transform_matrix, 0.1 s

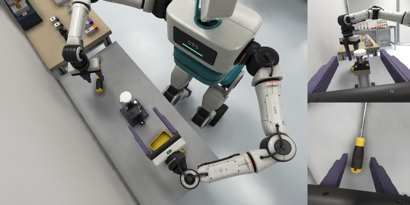R 464 -337 74, -8 -10 -99, -75 66 -1, 54. L 488 37 224, -21 -98 0, -98 21 1, 101. Base. Camera 592 266 961, -23 -31 -92, -66 75 -9
right matrix: -0.654 -0.752 -0.079 0.464 -0.745 0.659 -0.100 -0.337 0.127 -0.007 -0.992 0.074; gripper: 0.054
left matrix: 0.010 -0.979 -0.205 0.488 -0.001 0.205 -0.979 0.037 1.000 0.010 0.001 0.224; gripper: 0.101
base: 0.000 0.000 0.000

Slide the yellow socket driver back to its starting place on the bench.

right matrix: -0.660 -0.752 -0.003 0.462 -0.752 0.660 -0.009 -0.341 0.009 -0.003 -1.000 0.075
left matrix: 0.010 -0.979 -0.205 0.488 -0.002 0.205 -0.979 0.037 1.000 0.010 0.000 0.224
